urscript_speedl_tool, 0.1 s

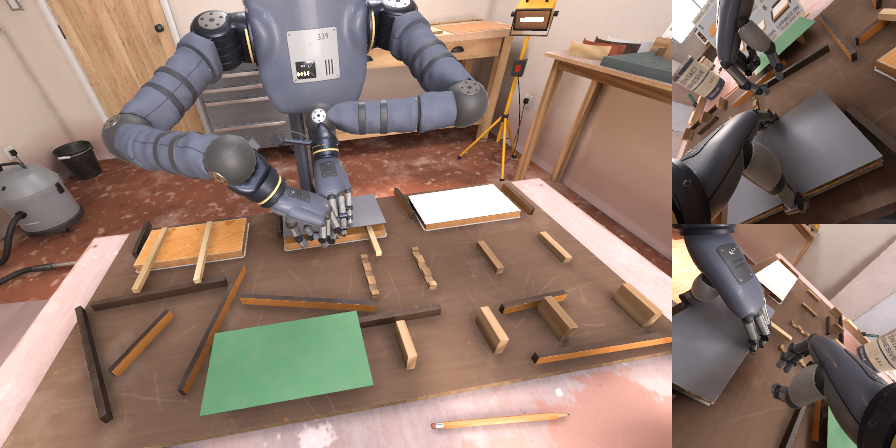R -69 396 443, 0 100 0, 99 0 15, 24, tips 15 28 124, 23 67 126, 6 66 126, -10 40 66, -21 39 60. L -49 441 572, -1 100 -1, -16 1 99, 96, tips 15 20 118, 21 -114 119, 4 -114 121, -12 -113 118, -28 -107 101. Base. Camera 482, -4 63 78, 100 6 0

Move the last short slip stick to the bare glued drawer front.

speedl(in_tool([0.002, 0.225, 0.022, 0.00, 0.00, 0.00]), a=5) # right
rq_move(191) # right
set_thumb([0.000, 0.000, 0.000]) # right
set_index([0.000, 0.000, 0.000]) # right
set_middle([0.000, 0.000, 0.000]) # right
set_ring([0.000, 0.000, 0.000]) # right
set_little([0.000, 0.000, 0.000]) # right
speedl(in_tool([0.000, 0.000, 0.000, 0.00, 0.00, 0.00]), a=5) # left
rq_move(0) # left
set_thumb([0.000, 0.000, 0.000]) # left
set_index([0.000, 0.000, 0.000]) # left
set_middle([0.000, 0.000, 0.000]) # left
set_ring([0.000, 0.000, 0.000]) # left
set_little([0.000, 0.000, 0.000]) # left
set_base([0.000, 0.000, 0.00])
